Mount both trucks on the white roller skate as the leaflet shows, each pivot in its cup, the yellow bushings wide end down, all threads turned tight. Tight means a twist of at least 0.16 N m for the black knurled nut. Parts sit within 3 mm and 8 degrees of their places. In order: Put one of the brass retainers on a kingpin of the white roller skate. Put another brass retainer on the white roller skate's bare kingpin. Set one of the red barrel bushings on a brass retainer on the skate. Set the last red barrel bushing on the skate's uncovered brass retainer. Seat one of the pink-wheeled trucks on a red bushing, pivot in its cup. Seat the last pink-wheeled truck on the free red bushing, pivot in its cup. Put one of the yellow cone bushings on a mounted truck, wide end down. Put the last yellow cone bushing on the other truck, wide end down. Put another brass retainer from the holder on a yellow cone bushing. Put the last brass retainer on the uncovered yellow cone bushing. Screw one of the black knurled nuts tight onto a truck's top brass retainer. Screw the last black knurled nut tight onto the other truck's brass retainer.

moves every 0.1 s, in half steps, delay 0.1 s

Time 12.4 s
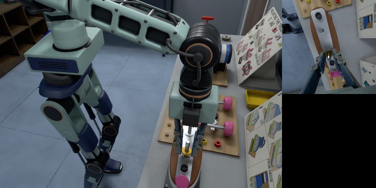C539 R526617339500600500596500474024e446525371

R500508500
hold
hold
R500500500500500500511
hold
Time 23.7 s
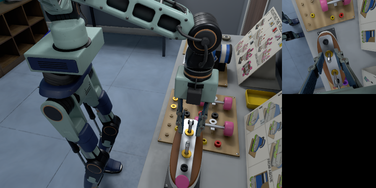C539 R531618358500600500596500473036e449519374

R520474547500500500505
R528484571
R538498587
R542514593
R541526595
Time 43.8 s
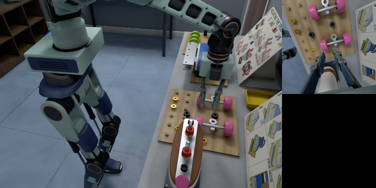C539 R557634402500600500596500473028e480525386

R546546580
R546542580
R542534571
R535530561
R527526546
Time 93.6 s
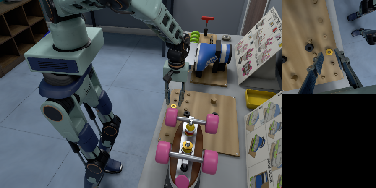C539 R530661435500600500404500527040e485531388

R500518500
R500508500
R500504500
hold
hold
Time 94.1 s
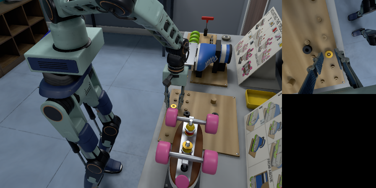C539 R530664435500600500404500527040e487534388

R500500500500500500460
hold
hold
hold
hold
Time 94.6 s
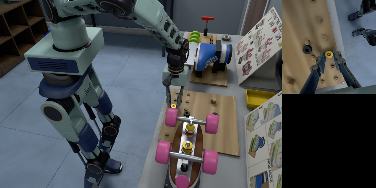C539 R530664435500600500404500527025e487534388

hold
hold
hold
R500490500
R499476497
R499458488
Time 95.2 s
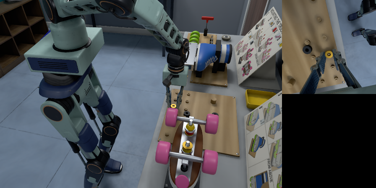C539 R530663435500600500404500527024e486532388

R500442476
R501428461
R502416450e442444486
R500410440e435444487
R502414436
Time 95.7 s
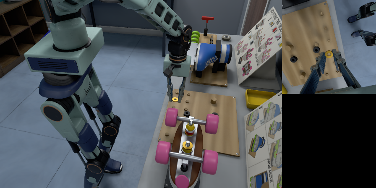C539 R530644425501600500404501526024e471519384

R502414430
R500416429
R500420427
R502422421
R503428419
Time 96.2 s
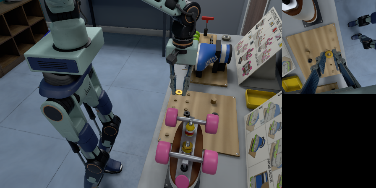C539 R530621406501600500404500526024e454510381

R503432415
R502438408
R500448402
R502460399
R502470399
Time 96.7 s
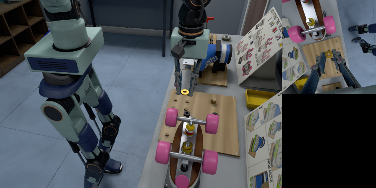C539 R530604381500600501404500526024e446510379

R500484402
R499496418
R501508438
R500516458
R501520479
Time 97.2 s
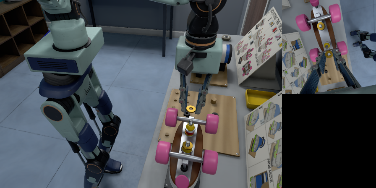C539 R531601361500600501404500526024e446515376

R502518492
R500510500
R499504502
hold
hold
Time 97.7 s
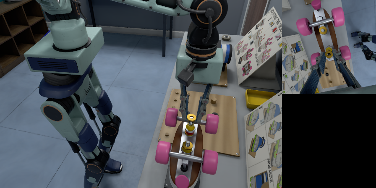C539 R531605358500600500404500526024e446517374

R500504500
R501510498
R501512498
R500512500
R499516502
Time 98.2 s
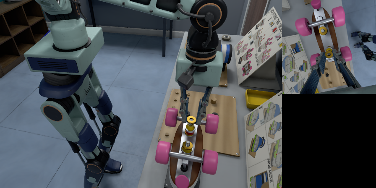C539 R531607358500600500404500526024e446518374

R500522500
R500520500
R500512500
R500506500
hold
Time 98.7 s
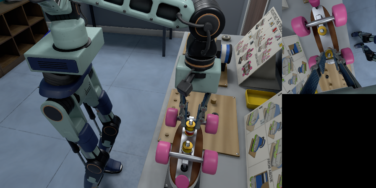C539 R531611358500600500404500526024e447520373

hold
R500502500500500500512
hold
hold
R502500501
R502494501
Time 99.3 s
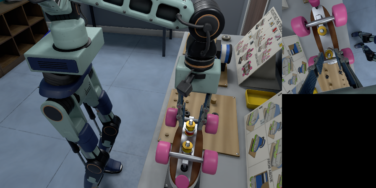C539 R531611358500600500404500526037e447520373

R500484500
R502470505
R508456515500496500500
R519456529499488502500
R532470544499482502500
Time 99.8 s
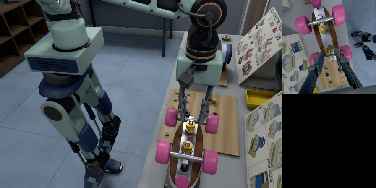C539 R532604360500600500403500524037e448516375

R540496559500476500504
R548520572500470500500
R552540578500466500500
R552554576500464500500
R548560572500464500500
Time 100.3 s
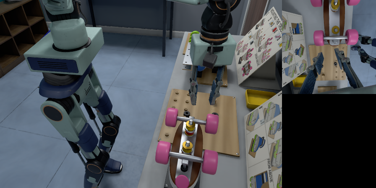C539 R544607378500600500400500497041e460520377

R546566571500462500500
R545570568501462498500
R545572568501462498500
R544572565501464498500
R544574565500464500500
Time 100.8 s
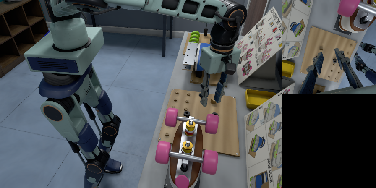C539 R557626397500600500408500462041e477533380

R543574563500464500500e561536534
R543576563501464498500e562524543
R538570556499466497500e552534536
R532564549499470497500e543542530
R526554539501478498500e532542522
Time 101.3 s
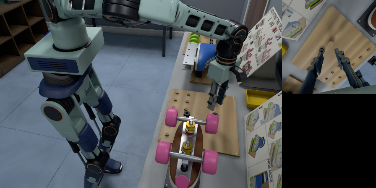C539 R568646414499600500425499434041e492544390

R519542529501484498500e523530517
R512532517e515522511
R505522507501496498500
R501514503
R500506500
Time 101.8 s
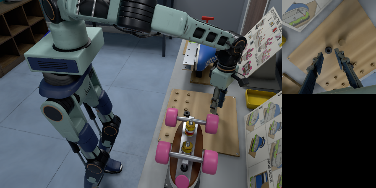C539 R572656419500600500433500426041e496550393

R500502500
hold
hold
R500510500
R500522500
R502532501
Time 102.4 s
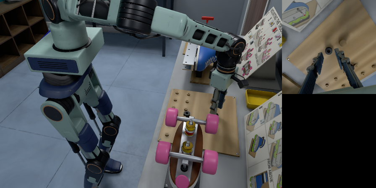C539 R572657419500600500433500426041e496551393

R502536501498500499500
R499530502
R500518500
R500508500e503498504
R500504500e503496504
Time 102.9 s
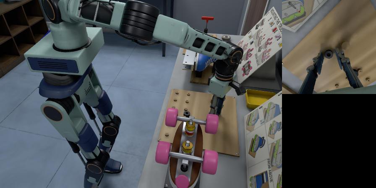C539 R572665419500600500433500426041e498556394

Re505496504
hold
hold
R500500500500500500460
hold
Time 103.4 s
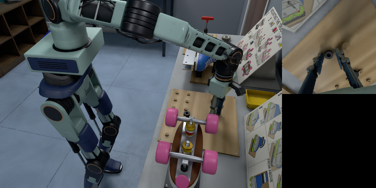C539 R572665419500600500433500426041e498555395

hold
hold
hold
hold
hold
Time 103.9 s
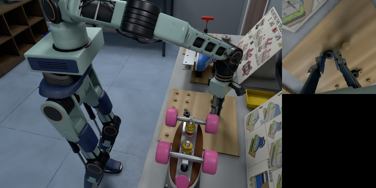C539 R572665419500600500433500426026e498555395

hold
R500490500
R500476500
R496456494
R491440487
R485424475
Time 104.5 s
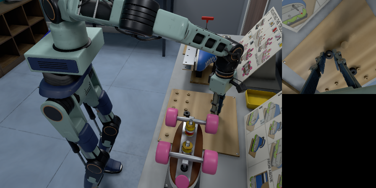C539 R572659418501600499433500426026e496549393

R480414464
R472412456
R470410450
R469412445
R468420442
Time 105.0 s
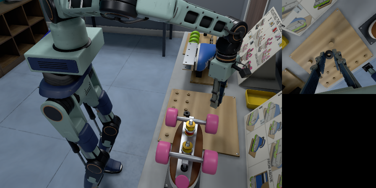C539 R565635407501600499433500426026e483534385

R466420437
R463422438
R460426435
R460430430
R459436427
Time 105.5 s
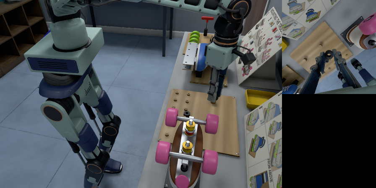C539 R555613390501600500433500426026e468523380

R457442424
R453450422
R453458418
R450468414
R448476413
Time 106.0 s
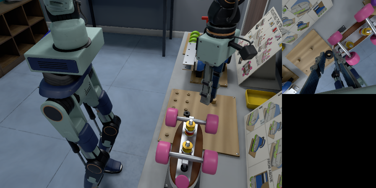C539 R543600370501600500433500426026e456519377

R449488411499502502500
R450498414
R455508423e474508490
R460516435e480510491
R473522454e486512491
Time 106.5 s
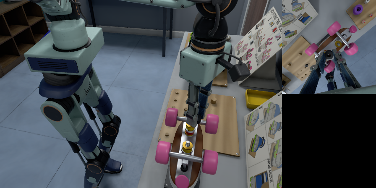C539 R529598345500600500432500426026e445521372

R482526469
R492522485
R498516495
R500510500
hold
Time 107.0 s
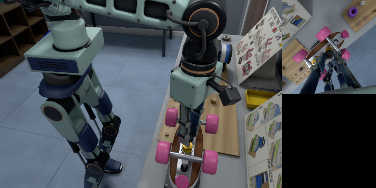C539 R525603339500600500432500426026e444524371

R500502500
hold
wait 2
R500504500
R503508499
R503512499
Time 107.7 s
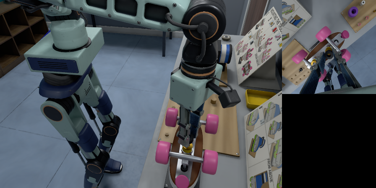C539 R526605339500600500432500426026e444524371

R503514499
R500514500
R500512500
hold
R500504500
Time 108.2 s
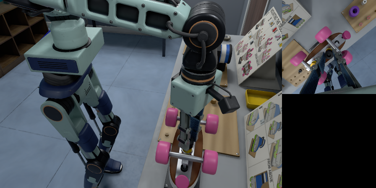C539 R526607339500600500432500426026e445526370

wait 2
R500504500500536500500
R500506500500576500500
R500506500500596500500
R500504500501604498500
R502504501501610498500
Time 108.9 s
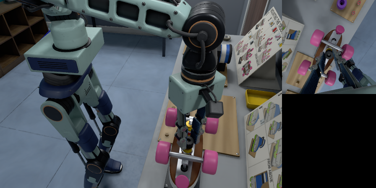C539 R526607339500600500406500465026e445523371

R502504501500612500500e513476515
R503504499500610500500
R503504499501610498500
R503504499501608498500
R503504499500608500500e516478517
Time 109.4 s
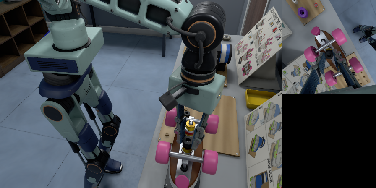C539 R526607339500600500429500571026e449517375

R503504499500610500500e514484513
R503504499500612500500
R503504499500614500500e504500502
R503504499500612500500
R504504497501612498500e497504496
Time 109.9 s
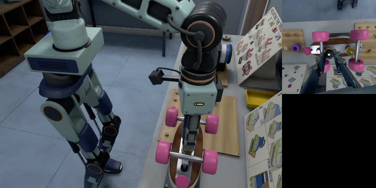C539 R525607339499600500515500599026e451514378

R504504497499610497500e495504496
R504504497499610497500e497504496
R504504497501610498500
R504504497501612498500e500500500
R504504497498610499500e495504496
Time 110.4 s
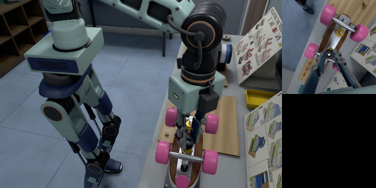C539 R526607340500600500593500536026e451514378

R502504496498610499500
R502504496501612498500e497502496
R502504496501612498500e495504496
R502504496498610499500e496502498
R501504498498610499500
